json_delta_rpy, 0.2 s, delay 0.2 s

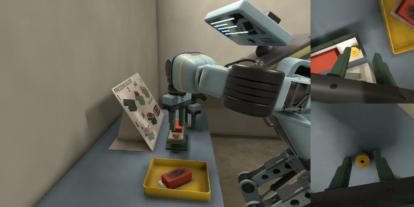R 443 -18 818, 0 0 -100, -76 65 0, 42. L 472 250 933, 1 0 -100, 51 86 1, 42. Base. Camera 387 916 1229, 23 -93 -30, -97 -23 -3

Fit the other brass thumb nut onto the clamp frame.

{"left": {"position": {"x": -7.8, "y": 30.0, "z": 0.2}, "rotation": {"roll": -0.4, "pitch": 0.3, "yaw": 16.8}}}
